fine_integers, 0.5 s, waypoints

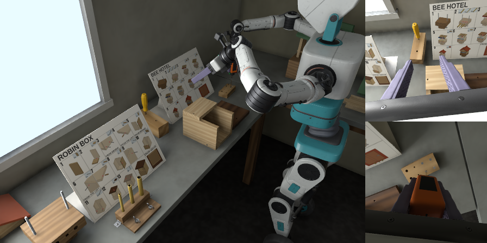R 559 -212 165, 0 1 -100, -58 -81 0, 42. L 517 280 355, 70 0 -71, 0 -100 0, 59. Base. Camera -40 1286 985, 43 -67 -61, -85 -53 -1
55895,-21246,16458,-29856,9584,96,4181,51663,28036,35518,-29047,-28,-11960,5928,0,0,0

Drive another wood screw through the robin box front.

55323,-20842,21734,-29858,9599,89,3195,51657,28030,35550,-29045,-26,-11962,5928,0,-2,0
